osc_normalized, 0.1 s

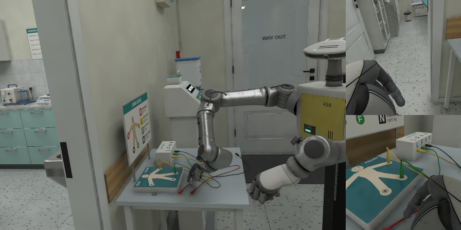R 659 -243 40, 56 -14 -82, -25 -97 0, 21, tips 15 25 122, 17 77 124, 7 47 80, -11 44 71. L 601 207 185, -9 -42 -90, -97 22 0, 10, tips 17 -32 123, 18 -70 124, 7 -47 80, -11 -43 71. Base. Camera 1110 829 652, -34 -91 -23, -93 37 -8

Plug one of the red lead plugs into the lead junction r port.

[0.053, -0.019, -0.006, 0.000, 0.000, 0.000, 0.67, 0.006, 0.019, -0.006, 0.006, -0.025, -0.012, 0.000, 0.000, -0.007, 0.000, 0.000, -0.007, 0.000, 0.000, 0.000, 0.000, 0.000, 0.000, 0.81, 0.000, 0.000, 0.000, 0.000, 0.000, 0.000, 0.000, 0.000, 0.000, 0.000, 0.000, 0.000, 0.000, 0.000, 0.000]
